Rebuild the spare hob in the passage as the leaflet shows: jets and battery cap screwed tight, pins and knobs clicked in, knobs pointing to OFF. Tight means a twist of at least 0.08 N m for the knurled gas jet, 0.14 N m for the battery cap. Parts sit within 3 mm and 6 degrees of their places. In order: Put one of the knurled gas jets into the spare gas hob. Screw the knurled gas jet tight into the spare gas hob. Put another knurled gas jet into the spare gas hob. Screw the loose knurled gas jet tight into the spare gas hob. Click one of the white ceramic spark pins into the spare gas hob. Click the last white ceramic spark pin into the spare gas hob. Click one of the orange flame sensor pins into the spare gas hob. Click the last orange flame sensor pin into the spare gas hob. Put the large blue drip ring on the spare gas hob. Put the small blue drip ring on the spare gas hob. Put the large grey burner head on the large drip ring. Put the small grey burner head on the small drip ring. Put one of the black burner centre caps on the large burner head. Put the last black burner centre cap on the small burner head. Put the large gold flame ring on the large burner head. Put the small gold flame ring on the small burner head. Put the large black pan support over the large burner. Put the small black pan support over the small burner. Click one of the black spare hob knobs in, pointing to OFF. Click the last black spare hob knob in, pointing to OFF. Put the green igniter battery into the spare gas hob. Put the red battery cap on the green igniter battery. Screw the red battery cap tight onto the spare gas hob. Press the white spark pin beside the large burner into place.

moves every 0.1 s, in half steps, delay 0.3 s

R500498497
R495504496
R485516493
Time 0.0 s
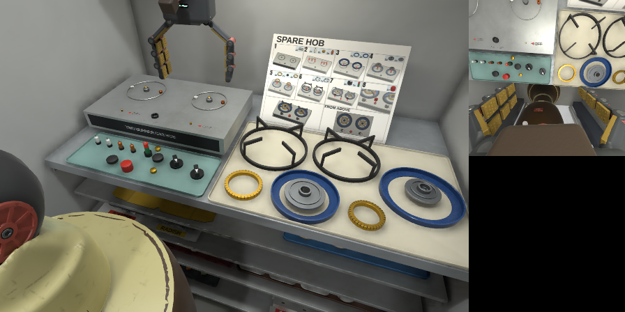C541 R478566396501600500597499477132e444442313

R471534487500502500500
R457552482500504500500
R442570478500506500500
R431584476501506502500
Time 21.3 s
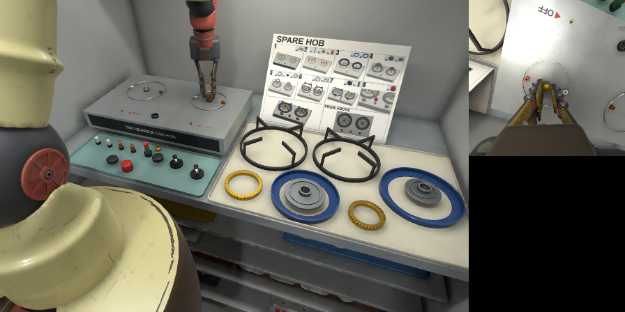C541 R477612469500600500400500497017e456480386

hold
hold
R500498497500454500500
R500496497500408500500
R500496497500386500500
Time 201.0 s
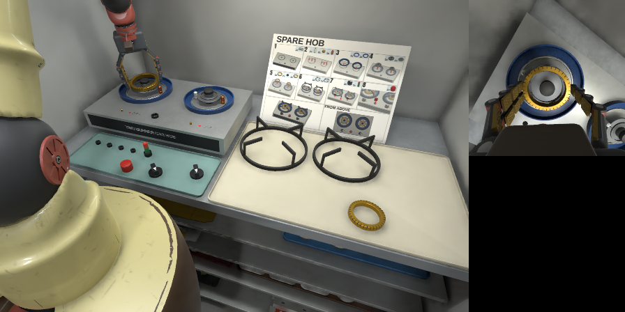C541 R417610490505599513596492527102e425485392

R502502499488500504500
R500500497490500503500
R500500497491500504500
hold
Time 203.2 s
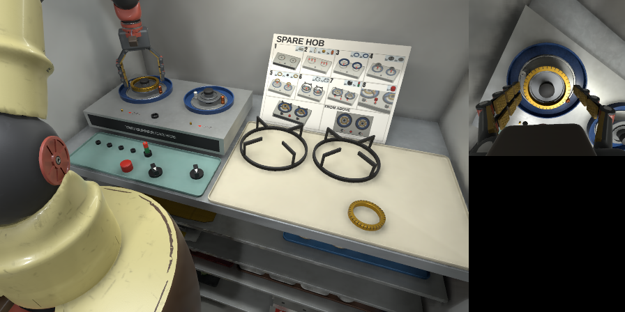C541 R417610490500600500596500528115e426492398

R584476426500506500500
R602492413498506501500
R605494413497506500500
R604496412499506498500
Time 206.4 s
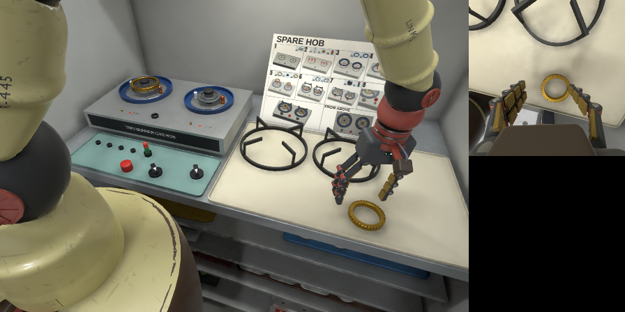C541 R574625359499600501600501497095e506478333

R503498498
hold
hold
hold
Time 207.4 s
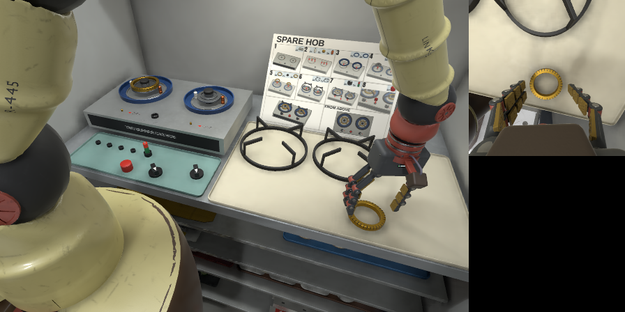C541 R579628355500600500600500496095e511482331

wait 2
R497506500
R497516500
R497522500500502500500
R499522498500502500480
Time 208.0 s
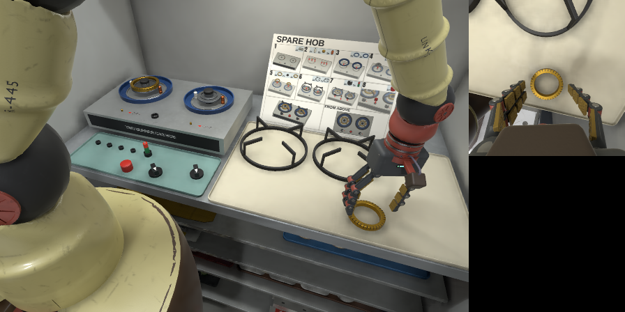C541 R579628355500600500600500496095e511482331

R499516498
R497508500
R497502500
hold
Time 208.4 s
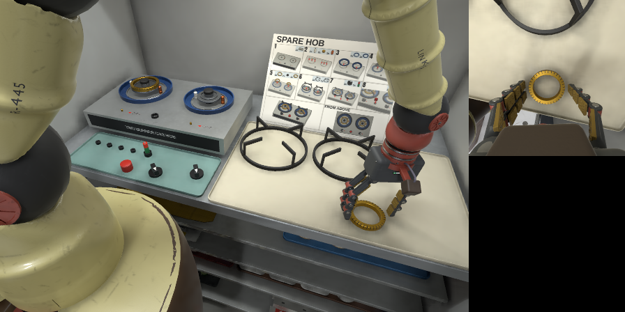C541 R578633355499600500600501496095e513485332

hold
hold
hold
hold
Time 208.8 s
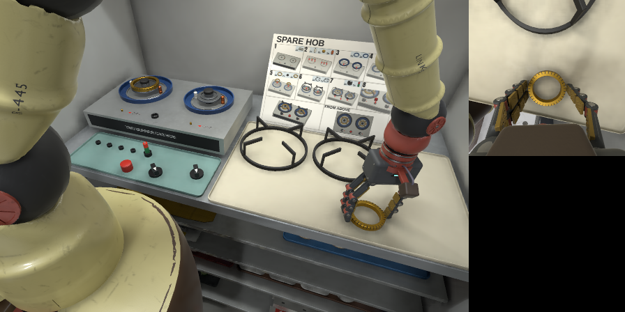C541 R578634355499600500600501496083e513486332

R499488498
R499480498500500500490
R499476498
R497478500
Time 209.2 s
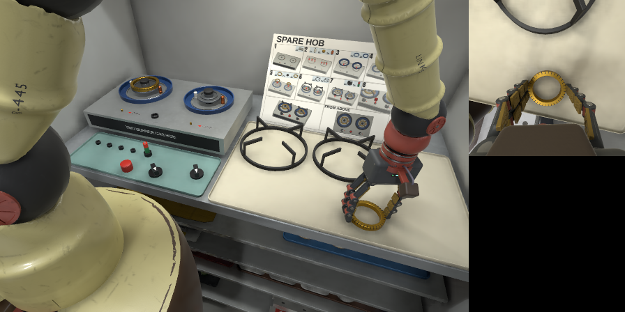C541 R578634355499600500600501496083e513486332

R497484500
hold
hold
hold
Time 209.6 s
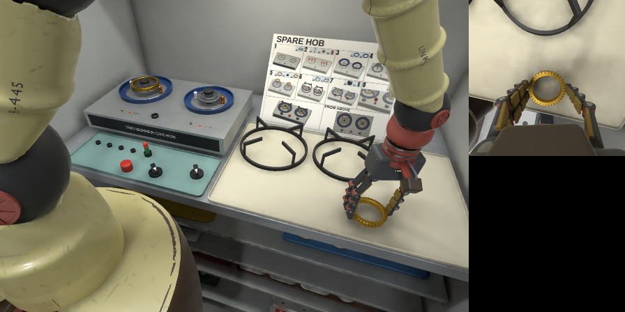C541 R578630355499600500600501496083e512484332

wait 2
R494484502
R489472508502498499500
R474462526
R456462545502496499500
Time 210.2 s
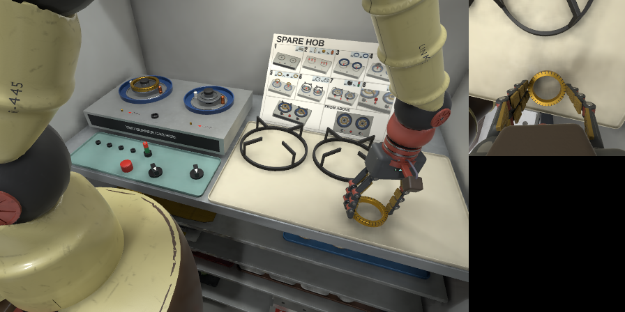C541 R578630355499600500600501496083e511483332

R440456564502494499500
R430452576504494499500
R423450584504494499500
R417454586506494501500
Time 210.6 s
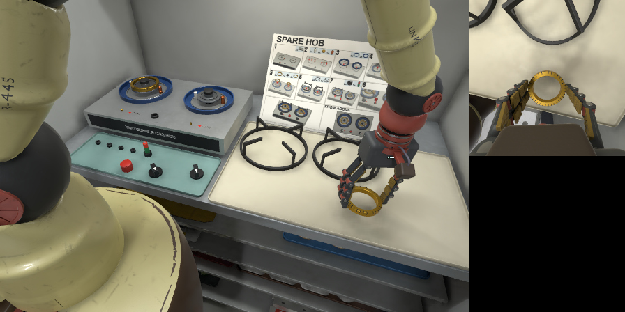C541 R573624361500600501600500497083e506479334

R413464591506492501500
R413472594506492501500
R413478594504492502500
R413478594506492501500
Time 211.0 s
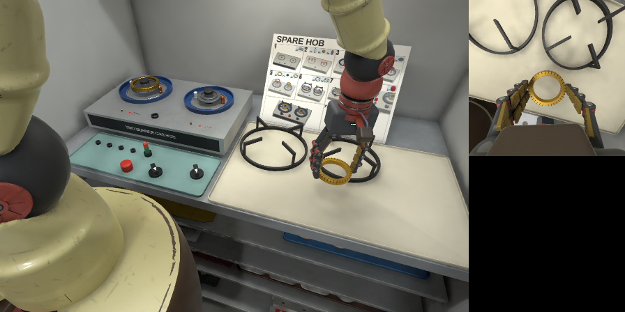C541 R556614381502600504600498502083e491469341

R411480592506492501500
R411478592506492498500
R413478594504492499500
R411478595506494501500
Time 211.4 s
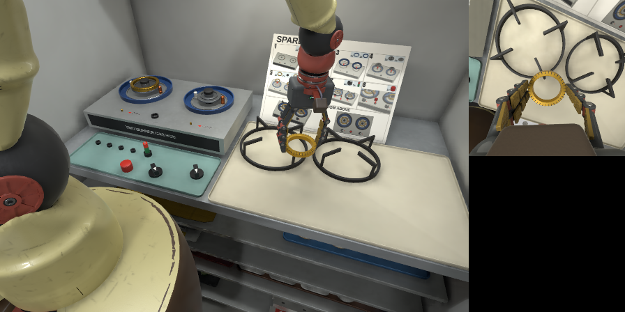C541 R537610401503600507600497508083e480466348

R413478594506494501500
R413478594507492500500
R414476595506492498500
R412476597504492499500
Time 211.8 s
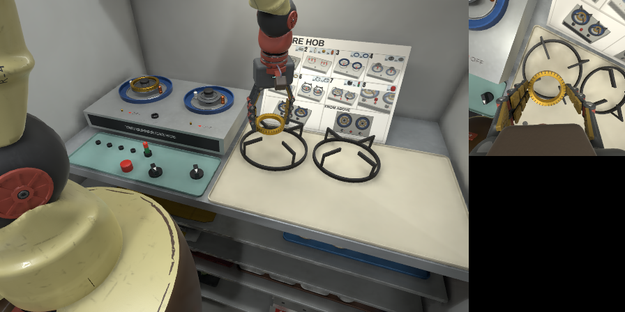C541 R519607421503600509599495513083e470464355

R412478597504492499500
R414480595507492500500
R417482590507492500500
R423488584504494499500
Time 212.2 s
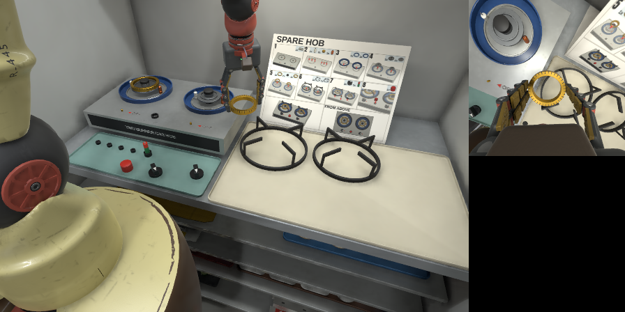C541 R501602441505599512598493518083e462465363

R433498571504494499500
R448506558
R466506538503496500500
R479502523503498500500
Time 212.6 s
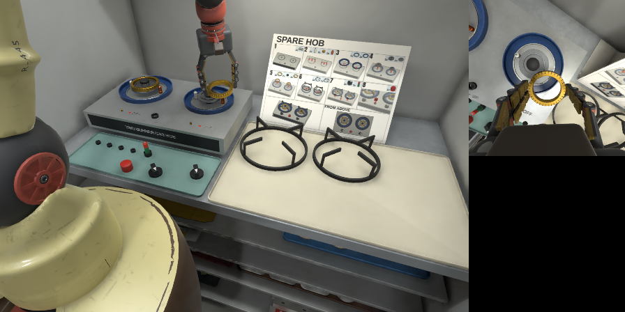C541 R486600458505599515597491522083e456467369

R491500509
R498496501
hold
hold
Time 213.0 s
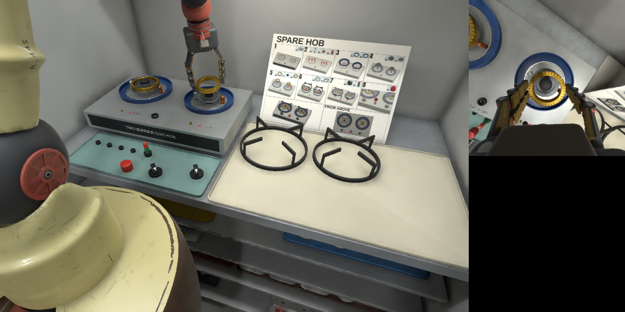C541 R477602468505598517596491525083e452470374

hold
hold
R503496498
R505496496
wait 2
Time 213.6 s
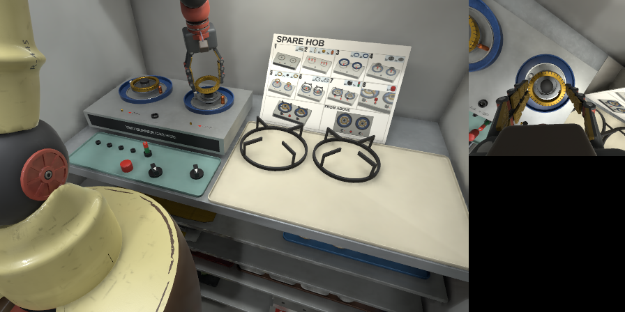C541 R476602468505598517596491525083e452471375

hold
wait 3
R501506494
R500518490
R500524490
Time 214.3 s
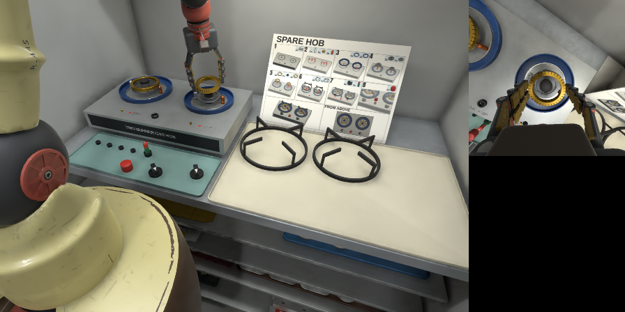C541 R477602468505598517596491525083e453471375

R499522496
R502516499
R502510499
R502502499
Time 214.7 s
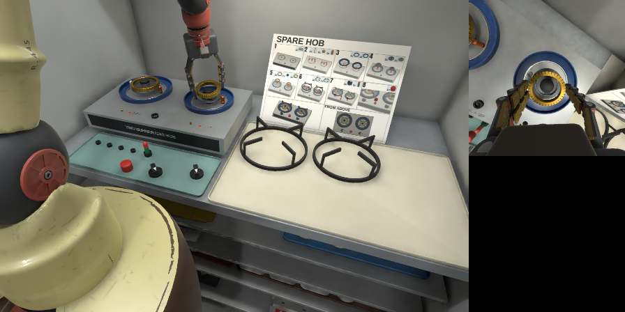C541 R477607467505598517596491525083e453472376

R502498499
R501496502500498500500
R501498502497498502500
R503500500492500503500
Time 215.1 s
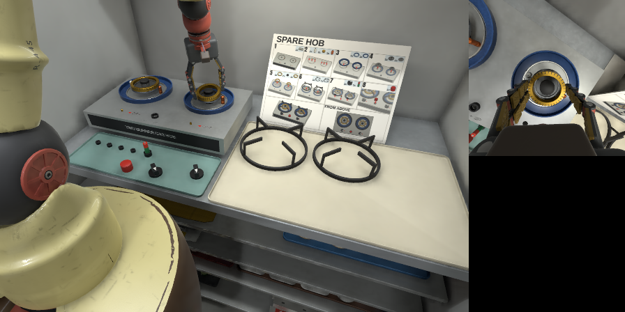C541 R477609468505598517596491525083e453474377

R503500500488500504500
R501500502485500506500
R501502502485500506500
R502502499486500505500
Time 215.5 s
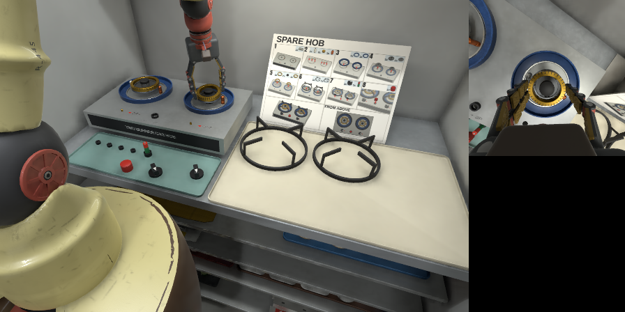C541 R477609468504599513596493526083e454475379

R502500499490500503500
R500498497494500502500
hold
hold
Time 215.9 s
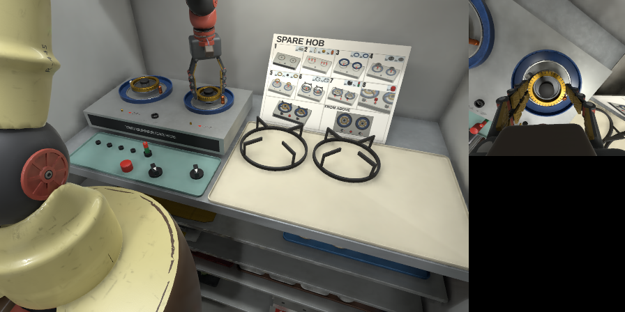C541 R477611469500600502597500526083e456479384

R500496497500500500512
hold
hold
hold
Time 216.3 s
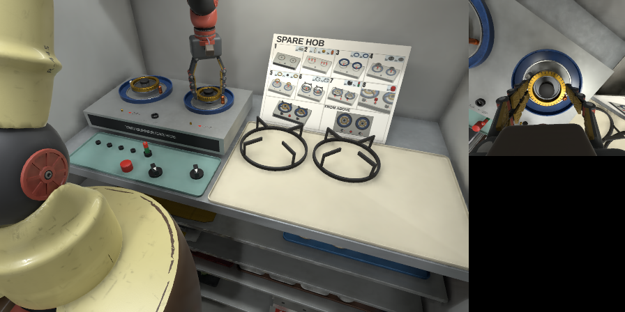C541 R477611469499600501597501526083e456481385

hold
hold
hold
hold
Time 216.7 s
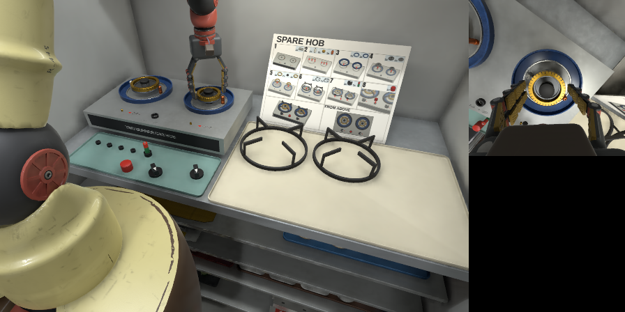C541 R477611469499600500597501526095e456481385

R502484499
R502468496
R508448487
R518440470500498500478
R539454442500496500500
R557480416500494500500
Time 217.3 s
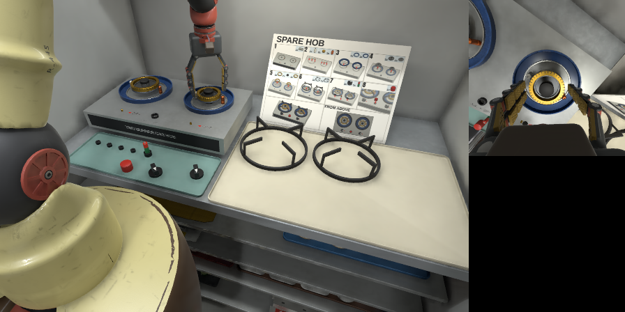C541 R477607469499600500597501526095e456477383

R569500398500492500500
R574508394500492500500
R571524394497492500500
R566536397499492498500
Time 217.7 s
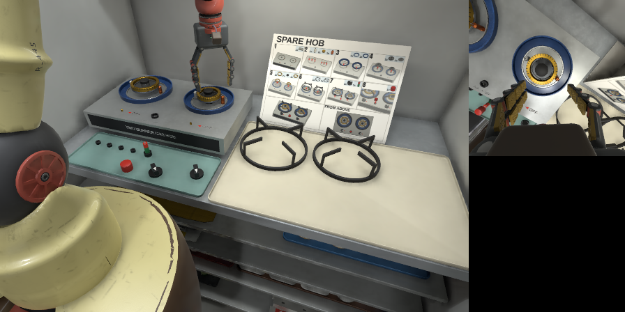C541 R484600458499600501596500529090e458471375

R562544402499492498500
R560542409499494498500
R551536421499494498500
R540528436
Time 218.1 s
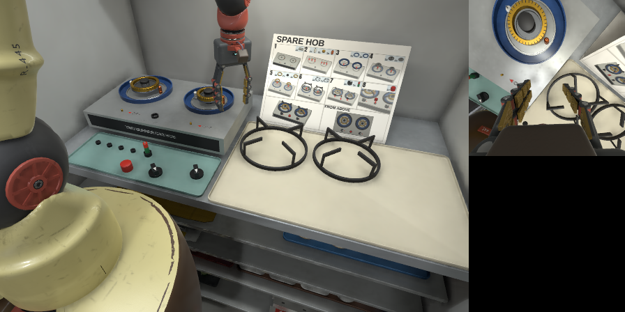C541 R499605436499600501594500535073e465467364

R525522459498498497500
R512520479
hold
R499502498
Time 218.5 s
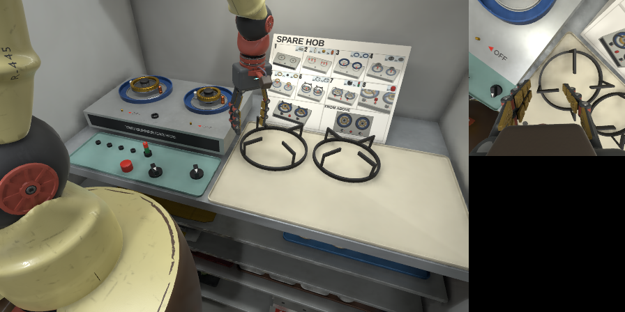C541 R511613419499600501592500539073e471467359

hold
hold
hold
hold
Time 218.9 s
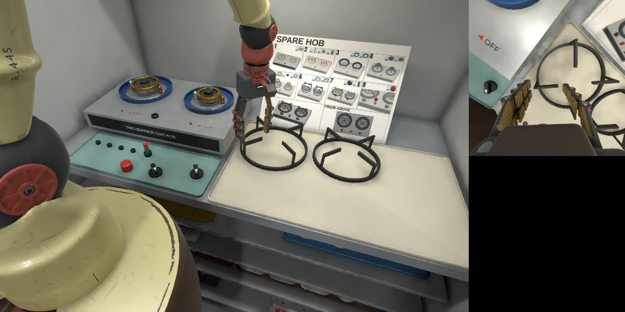C541 R512616417500600500592500539073e473469359

R497496500
R494496499
hold
hold
hold
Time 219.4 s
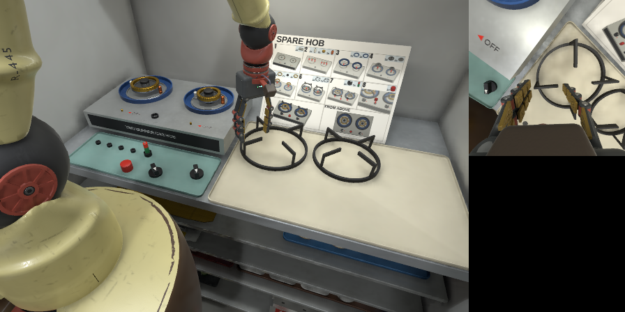C541 R512616417500600500592500539073e473469360

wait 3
R499506498
R499516498
R497524500
R497524500501498502478
R498518497
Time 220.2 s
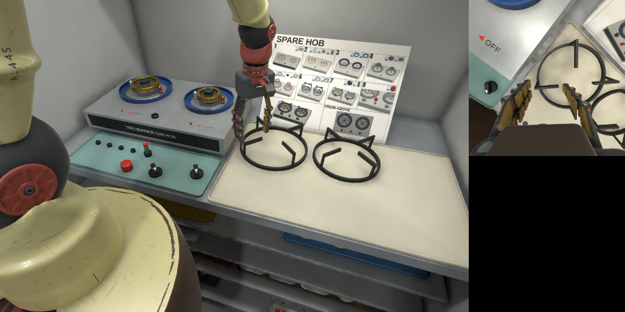C541 R512618417500600500592500539073e473470360

R499510496500500500500
R499502498
hold
hold
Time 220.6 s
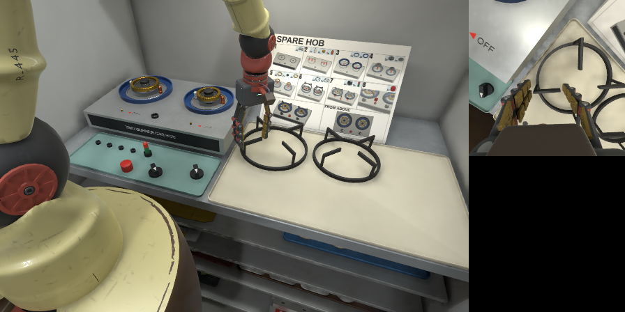C541 R512623417499600500592501540071e474472362

hold
hold
R500486500
R500476500
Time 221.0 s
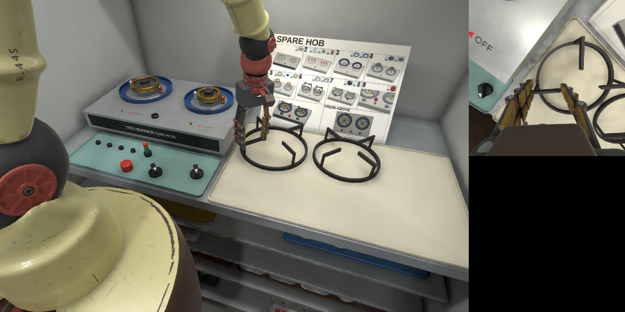C541 R512623417500600500592501539063e475472362

R500468500
R499470498
R499476498502500496500
hold
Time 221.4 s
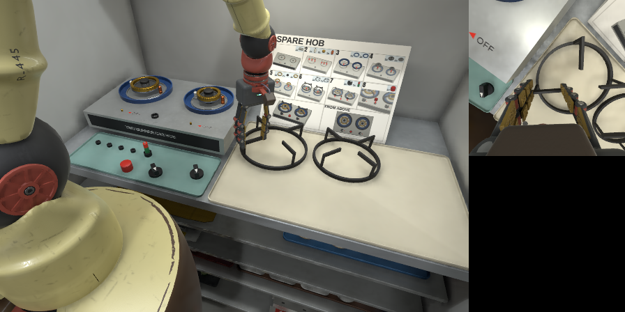C541 R512622417499600499592501540063e474472362

R497492500502500496500
hold
hold
R499482498
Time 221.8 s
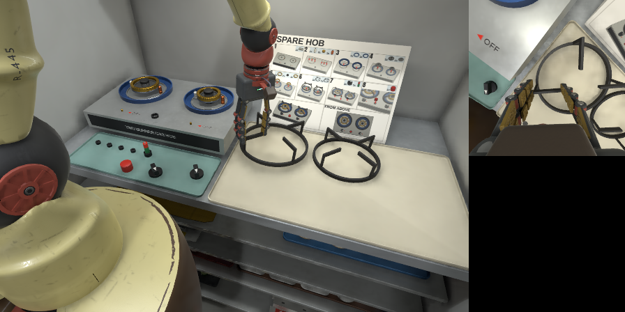C541 R512618417499600500592501540063e473470360

R499470498502500496500
R500454500
R497446500
R494432502
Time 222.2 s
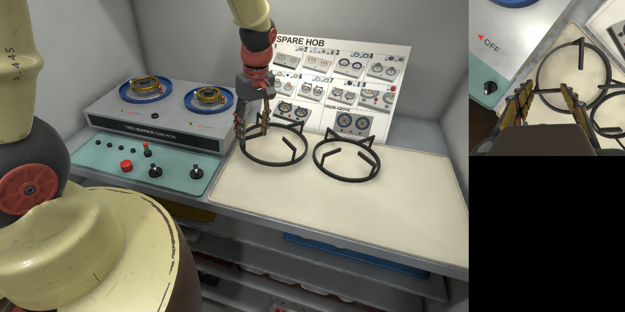C541 R512618417499600500592501539063e473469360

R486424505
R463424520
R437434536
R412444549
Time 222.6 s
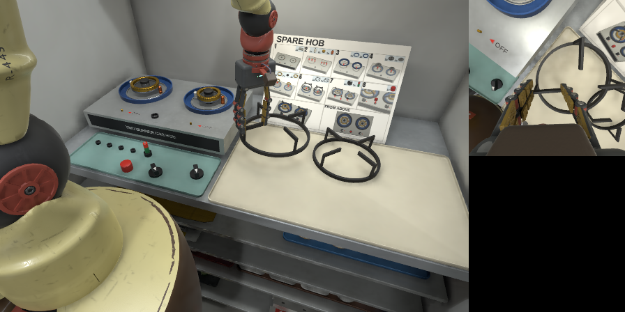C541 R511608417500600500592500539063e469464355

R399450559
R392456562
R390462563
R388474564
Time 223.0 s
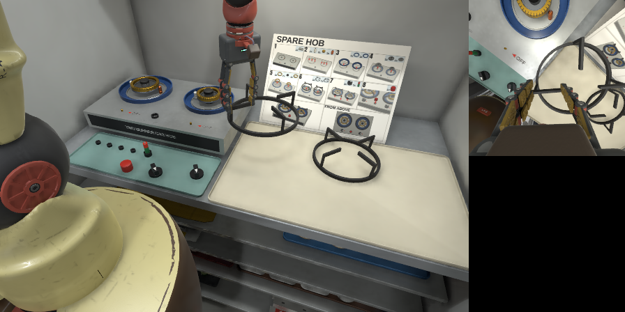C541 R500594424500600500592500539063e461458353

R388486564503498498500
R387494566
R387496566
R387496566
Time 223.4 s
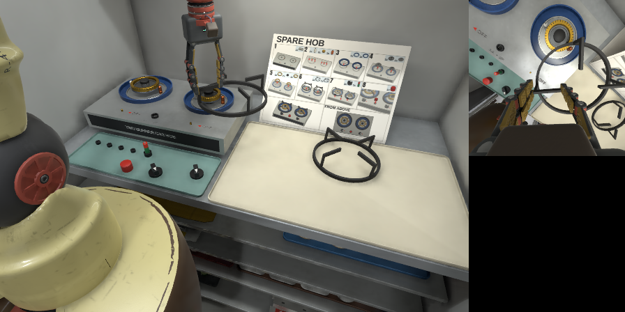C541 R477588438501600500592499539063e451457356

R388496564
R388494564
R388496564
R391494565
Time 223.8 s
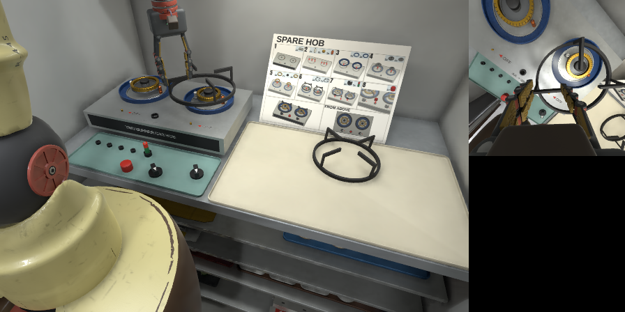C541 R450588454501600500592499540063e439461367

R394496562
R401496558
R411496551
R426496544
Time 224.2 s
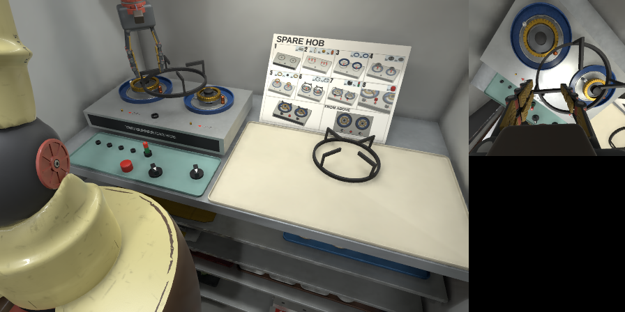C541 R426588467501600500592499540063e429468376

R437498536503498498500
R450504529
R459506522
R472506516
